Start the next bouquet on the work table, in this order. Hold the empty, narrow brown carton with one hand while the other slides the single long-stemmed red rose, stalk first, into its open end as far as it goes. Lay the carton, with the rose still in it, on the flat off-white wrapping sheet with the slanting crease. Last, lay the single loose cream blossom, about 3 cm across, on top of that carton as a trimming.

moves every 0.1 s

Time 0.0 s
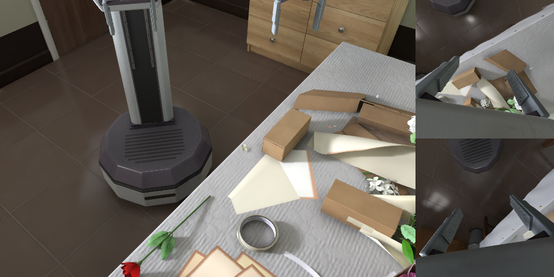C545 R450619472500600500599500516104e395530452 L560620471500600500599500516104e558529530

R499499501 L499499501
hold
L500499502499500500500
L503498503498501500500
R499500501 L506498505497502501500
L508498506495503501500
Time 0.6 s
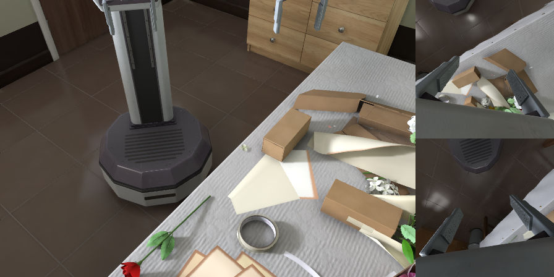C545 R450619472500600500599500515104e395530452 L562619472499600498599501515104e559530533

L509499507494504502500
L510500508493505502500
L511501508492506502500
L510503507491508502500
L508506506490509502500
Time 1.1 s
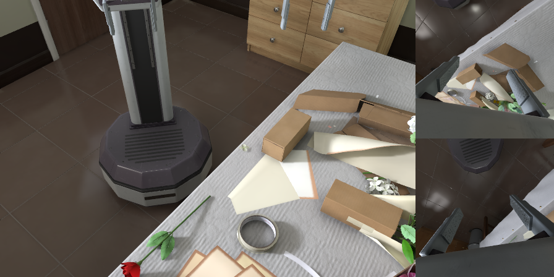C545 R450620472500600500599500515104e395530452 L568620475494599484600506503104e564538546

L505509503490511502500
L501511500489513502500
L497513495488515502500e514538518
L493514491487516502500e515545513
L488514485487518501500e514545506
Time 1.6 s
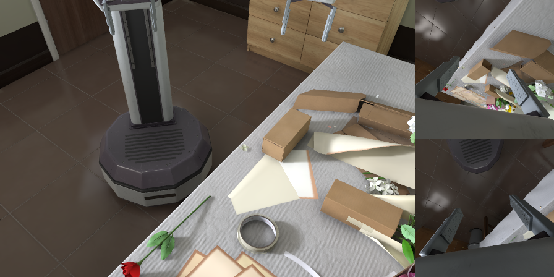C545 R450619472500600500599500515104e395530452 L567627473485593467597508478104e571555557

L484513480487520500500e512542499
L479511475486522499500e511543492
L476507471486523497500e511543487
L472503468486523496500e509536481
L470500467486523495500e507530476
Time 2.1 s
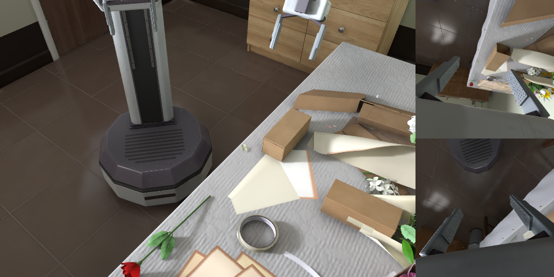C545 R450620472500600500599500515104e395531452 L557631459473585455582495442104e576575553

L469497467486523494500e505526473
L468493467486523492500e503524471
L468490468487522491500e502518469
Re502499500 L469488470487521491500e501511468
Re501501500 L471486473488520491500e500505470
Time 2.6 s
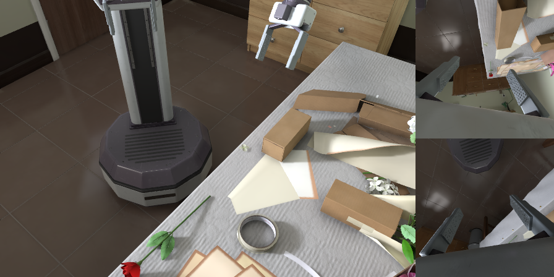C545 R450620472500600500599500515104e395530452 L542628443466578448553470420104e578584539

L475486478490517491500e499502474
L478486481491514491500e498500476
L481488485492512492500e498500480
L485490488494510494500e498498484
L489491492495508496500
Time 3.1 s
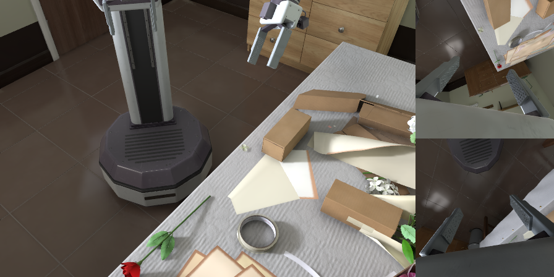C545 R450620472500600500599500515104e395530452 L533622434464576446529454416104e577584528

L492493495497505497500
L495496498
hold
hold
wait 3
L498498502
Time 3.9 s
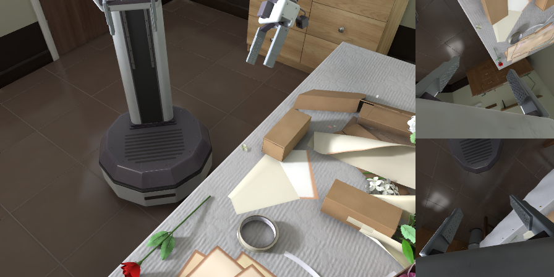C545 R450620472500600500599500515104e395530452 L532621433464576446526452416104e577584526

hold
hold
hold
R499499497499504499460 L496502497498503497460
R499499493498510499460 L493506491496508494460
R500499485497520498460 L487512480493515489460
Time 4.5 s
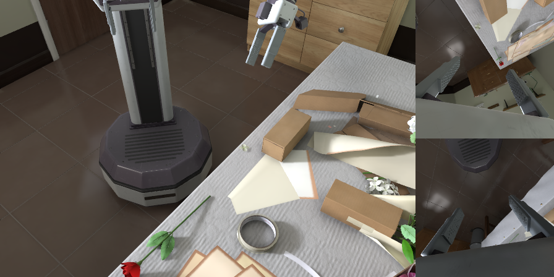C545 R450619471501600499599500510095e394530452 L531622432464576446520449416098e576584524

R500499478497529497460e494494504 L482518471490521485460
R501499471496538495460e492493505 L477524462487527481460
R502498467495543494460e492497502 L473527458484531478460
R502499466495546493460e493505496 L472529455483533476460
R502498465496545492467e493506494 L472529455483533475460
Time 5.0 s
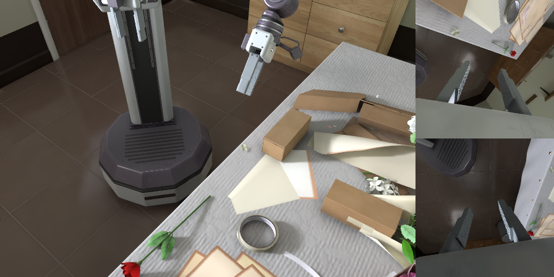C545 R451619459505600492590492457055e391529452 L522632416463576446472436429059e571590506

R502498465496546490500e493506494 L472529454483534475465
R502498464496546489500e493499500 L472529454483534475500
R502499465497546488500e494499501 L473529454483533475500
R502497465498545488500 L473528455483533476500
R502497466499544487500 L473528455483533476500
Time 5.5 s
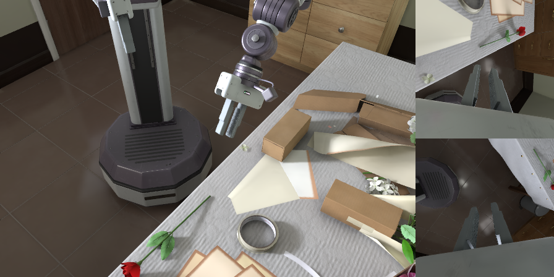C545 R453619441511598481532479408026e387530451 L509647393464576446419446478019e559595485

R501498465499544486500 L472529454483534476500
R501498465499544484500 L472529454482534475500
R501498465499544484500 L473528455482533476500
R502498469500539484500 L476524459484530478500
R502498474501533486500 L479520464486526481500
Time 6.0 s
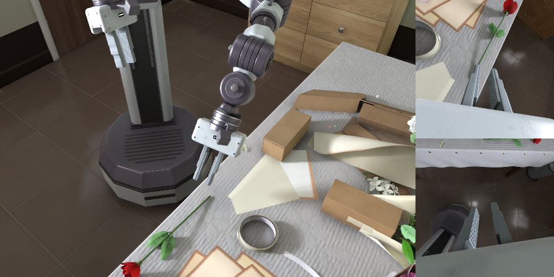C545 R454618422517594470450481415026e384536447 L495663369464576446411489544019e539598466

R501498481501525489500e498506496 L485514474490519485500
R500498488500516493500e500503498 L490509484493512490500
R500498496 L496502493
R500498500499502499500
hold
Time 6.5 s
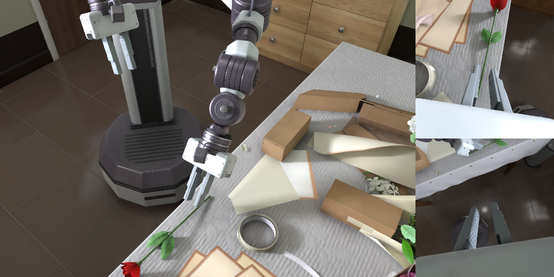C545 R455618416519592466429489431026e384537446 L491668360465576445421507561019e527598460

R500499501500500500500 L499499501
hold
R499500501
hold
hold
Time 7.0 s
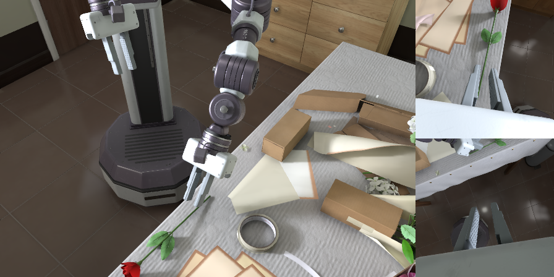C545 R455618416519592466429489431026e384537446 L491668360465576445421507561019e527598460

R498499503
hold
hold
hold
L499501501
L497504499
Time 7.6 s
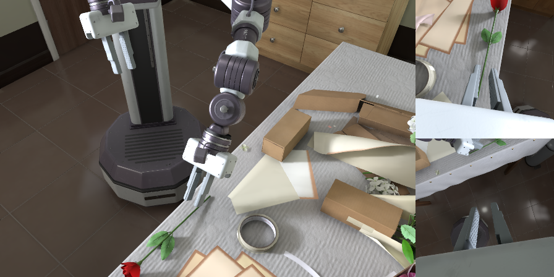C545 R455618416519592466429489431026e383537446 L491668360465576445421507561019e527598460

L495509497
L494512495500501500500
L494513494
L493512494
L494511495
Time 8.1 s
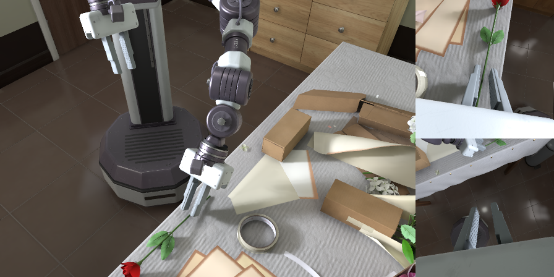C545 R455618416519592466429489431026e383537446 L488674357464576446421507561019e519601457

L495508496
L497504497
L498502499
L499501501
hold
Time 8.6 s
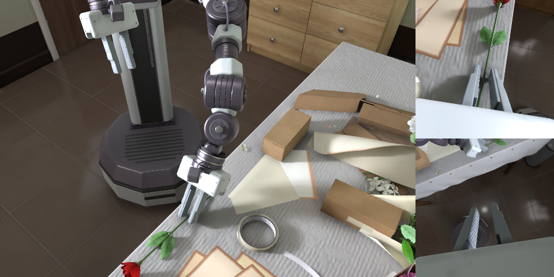C545 R455617416519592466429489431026e383537446 L487676355464576445421507561019e512602455

hold
L499501502500500500481
hold
hold
hold
hold
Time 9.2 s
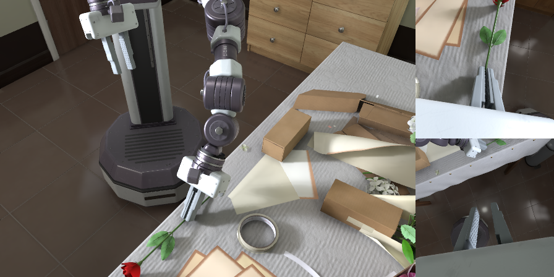C545 R454618416519592466429489431026e383537446 L487677355464576446421507561004e512603455

L499499503
hold
hold
hold
hold
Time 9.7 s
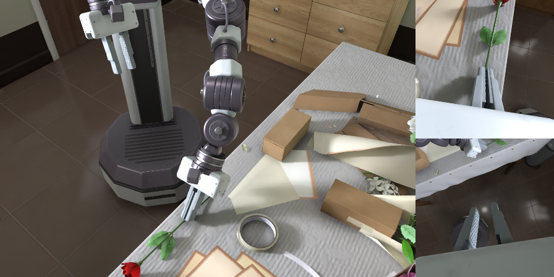C545 R455618416519592466429489431026e383537446 L487677355464576445421507561002e512603455

hold
hold
R500499497500504498500 L499496504
R500499493500510495500 L499492504
R501499485501519491500 L500484505499501500500
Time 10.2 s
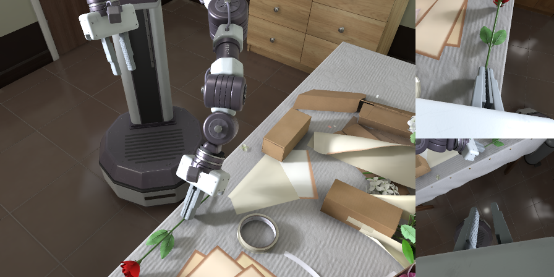C545 R455617414520591464423492437026e383538446 L487676355464576445421507561002e513602455

R501498478502527486500 L500478507499503500500
R502497471503535482500 L499472511500505501500
R502497467503539479500 L498469515500507502500
R502498464503541477500 L498465521499509502500
R502497464504541476500 L499464527499511502500
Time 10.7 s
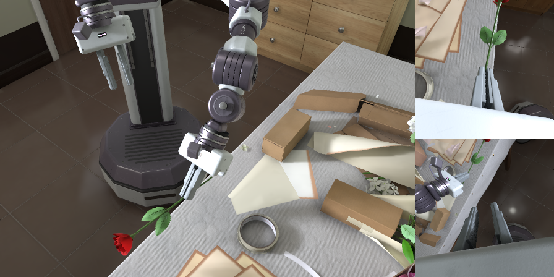C545 R456617399524586456403524493026e381544442 L487662361457574448428507569002e526595459

R503496464505541474500 L498462530498512503500
R503496465505539474500e498518493 L498463531498513504500
R502498466505537474500e499518493 L498463532498513504500
R502499467505535475500 L498462532498513504500
R503502471504529478500 L498462531497513504500
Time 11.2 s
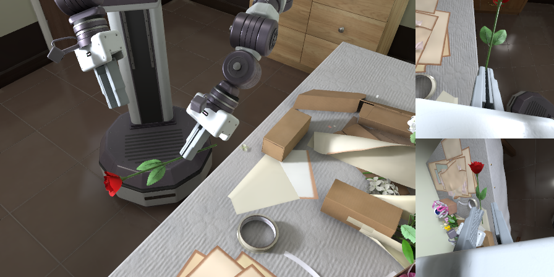C545 R458616381529580447436557551026e380553439 L486644376443570456443506582002e542587467

R504507476503521484500 L498466528497512504500
R505509482501511491500 L498473522497509503500
R504511487501505496500 L498480517498507503500
R502508493 L498489510
R501506497
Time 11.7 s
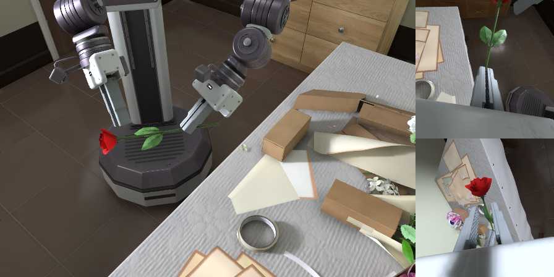C545 R460621374530578445451562562026e383559437 L486634384435565460453507588002e549583473

R500502499 L498498502
hold
hold
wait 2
R500501500
R501504498
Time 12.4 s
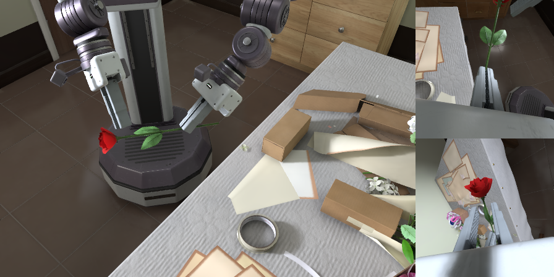C545 R461622373530578445451562561026e383560436 L485634384435565460453507588002e549583474

R502509495499500500500 L499499501
R503512492
R503514491
R503513491
R502510494
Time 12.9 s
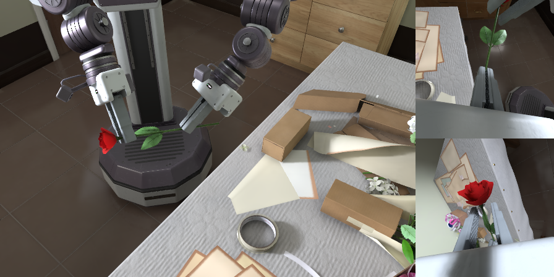C545 R463628369530578445451562561026e386564435 L485634384435565461453507588002e549583474

R501505497
R500501499
hold
R499499501
R499499501500501500474
hold
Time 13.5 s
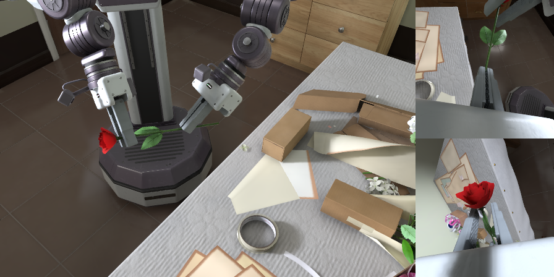C545 R463629368530578444451563561026e387565435 L485634384435565460453507588002e549583474

hold
hold
L499499501
hold
hold
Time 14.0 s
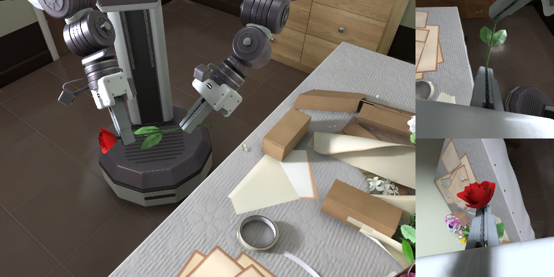C545 R463629368530578444452563561003e388565435 L485634384435565461453507588002e549583473

hold
hold
hold
hold
hold
hold
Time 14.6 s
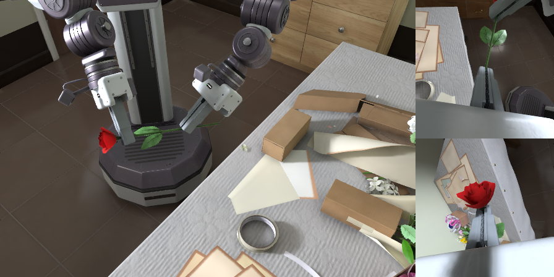C545 R463629368529577444452563561002e388565435 L485634384435565461453507588002e549583473

L499499501500500500524
hold
hold
hold
hold
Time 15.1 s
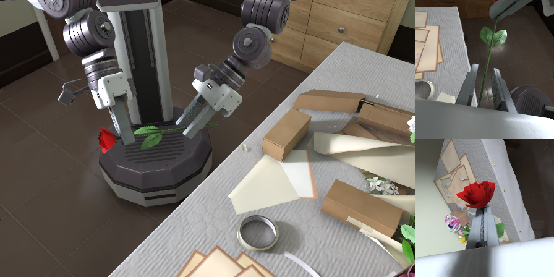C545 R463629368530578444452562561002e388565435 L486634384435565461454507588030e549583473

hold
L499498501
L501495502
L503491504
R499499502 L510488509502499498500
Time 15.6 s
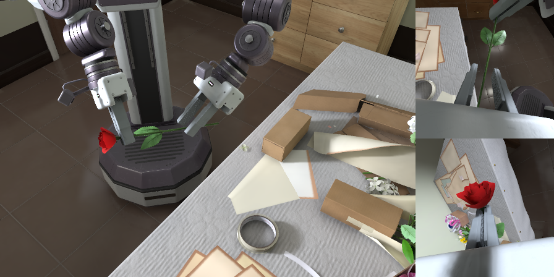C545 R463629368530578444452562561002e388565435 L486632385435565461453507588030e550582474

L519488513505498496540
L533496518510496491540
L545509523515494487540
L555523527520492482540
L561532530523490479540e486477491
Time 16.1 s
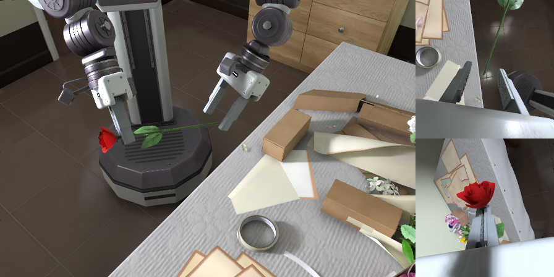C545 R463629368530578444452563561002e388565435 L504634393450581470447498585053e551573476

L563535531523489477500e481478487
L563534531522488477500e478482485
L563532530520487476500e474485482
L562529529518487476500e473494480
L556525527515489477500e474503479
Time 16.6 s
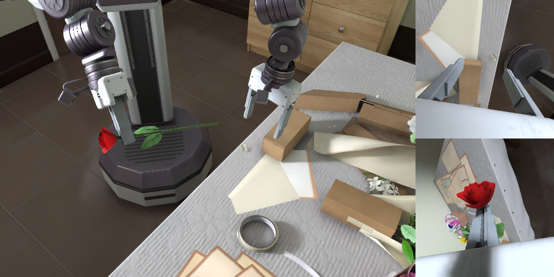C545 R463629368530578444452562561002e388565435 L537651409490600499427494568084e543565471

L548522524513491480500e476511480
L534516518510493485500
L522510512506495490500
L510504506503498494500
hold
